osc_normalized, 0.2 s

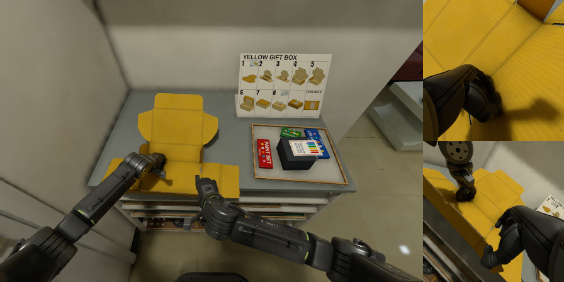R 394 43 848, 23 19 -95, 94 20 27, 25, tips 13 13 90, 13 65 92, 5 37 63, -8 34 55, -18 33 50. L 540 209 756, 0 0 -100, -98 18 0, 0, tips 15 -30 87, 16 -49 87, 6 -37 61, -8 -34 54, -18 -33 49. Base. Camera 125 0 1456, 63 0 -78, 0 -100 0

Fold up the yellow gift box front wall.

[0.023, -0.097, -0.127, 0.014, -0.057, -0.067, 0.38, 0.000, 0.000, 0.000, 0.000, 0.000, 0.000, 0.000, 0.000, 0.000, 0.000, 0.000, 0.000, 0.000, 0.000, 0.000, 0.000, 0.000, 0.000, 0.000, 0.000, 0.000, 0.89, 0.000, 0.000, 0.000, 0.000, 0.000, 0.000, 0.000, 0.000, 0.000, 0.000, 0.000, 0.000, 0.000, 0.000, 0.000, 0.000, 0.000, 0.000]
